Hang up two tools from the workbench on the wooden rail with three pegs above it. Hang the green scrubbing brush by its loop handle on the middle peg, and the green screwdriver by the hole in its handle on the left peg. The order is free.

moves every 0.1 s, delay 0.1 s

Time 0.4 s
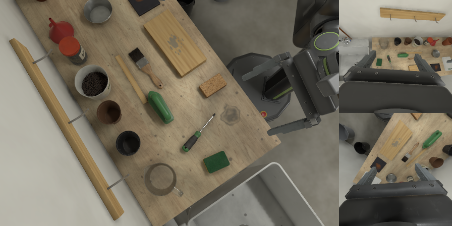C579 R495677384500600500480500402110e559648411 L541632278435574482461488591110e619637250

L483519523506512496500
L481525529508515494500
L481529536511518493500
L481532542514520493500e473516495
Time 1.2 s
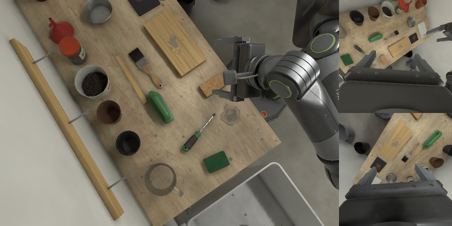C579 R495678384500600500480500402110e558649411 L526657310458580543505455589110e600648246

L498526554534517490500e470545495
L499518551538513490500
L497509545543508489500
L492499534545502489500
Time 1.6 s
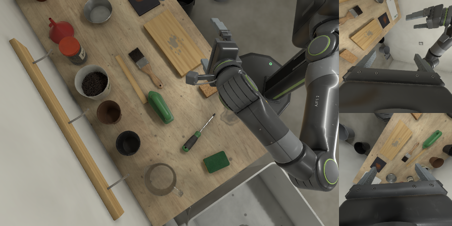C579 R495678384500600500480500402110e559648411 L524668333484549586511414551110e587666245

L484492521544495490500
L476487508541488491500
L469487497537483491500
L464491487532480490500
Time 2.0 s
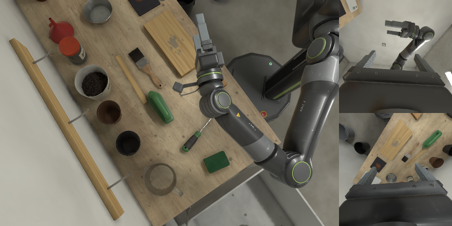C579 R495677384500600500480500402110e559648411 L514664340477490597495401489110e584689245

L461497480528478488500
L461506475523476486500
L462516473519476483500
L465527472515477481500
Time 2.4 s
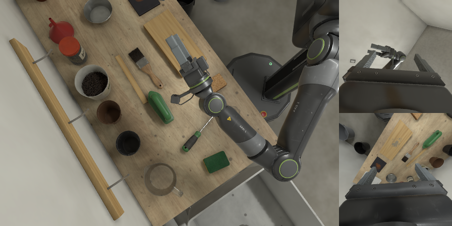C579 R495677384500600500480500402110e559648411 L496666331442464573487415448110e584706249

L470538472511478479500
L476547475507479477500
L483555478503482475500
L490561481499484474500
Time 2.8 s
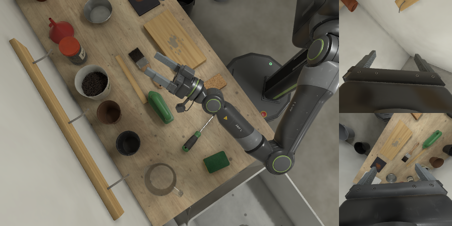C579 R495677384500600500480500402110e559648411 L483684320413479545481430431110e586718254

L498564484496487474500
L505563487493490475500
L510561488491492475500
L515558489489494476500
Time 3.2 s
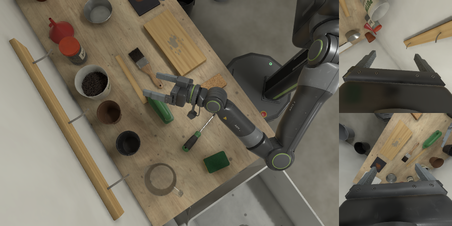C579 R495677384500600500480500402110e559648411 L482712313406518528468434432110e589726257

L519554489488497478500
L522548489488499480500
L523542490488500481500
L523536491489501483500
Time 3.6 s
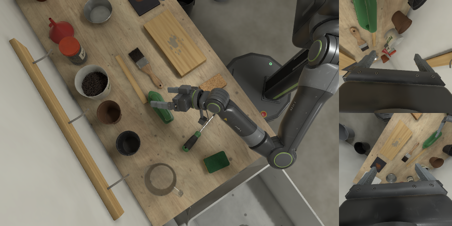C579 R495677384500600500480500402110e559648411 L490736308416551518449436442110e593729258

L522530493490501485500
L520524494492501487500
L517519495494502490500
L514514496495502492500
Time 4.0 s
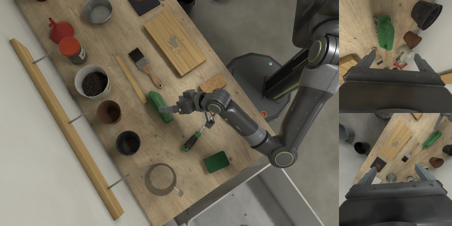C579 R495677384500600500480500402110e559648411 L498749304429569511435441452110e595732259

L510508497497501494500
L505503499
L502500500499500499500
L502499501
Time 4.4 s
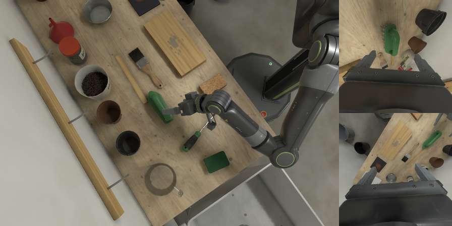C579 R495677384500600500480500402110e559648411 L502752303434575510430444455110e596732258

hold
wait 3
L502498501
hold
L502498501
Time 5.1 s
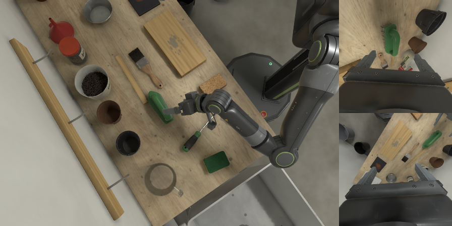C579 R495677384500600500480500402110e559648411 L502752303434575509430444455110e596732259

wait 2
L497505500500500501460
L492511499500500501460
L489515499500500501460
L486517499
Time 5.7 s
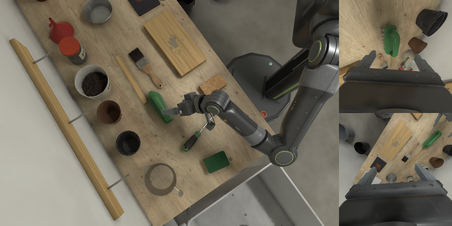C579 R495677384500600500480500402110e559648411 L500755303434575509430444455110e596734261

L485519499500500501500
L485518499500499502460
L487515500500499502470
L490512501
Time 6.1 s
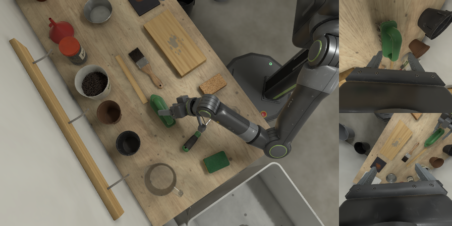C579 R495678384500600500480500402110e559648411 L493763302433573509431443455066e595741268

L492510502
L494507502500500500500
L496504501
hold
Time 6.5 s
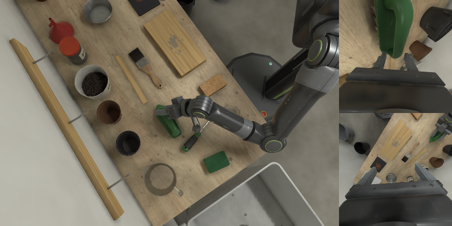C579 R495677384500600500480500402110e559648411 L489768302432573509432442455050e593745272

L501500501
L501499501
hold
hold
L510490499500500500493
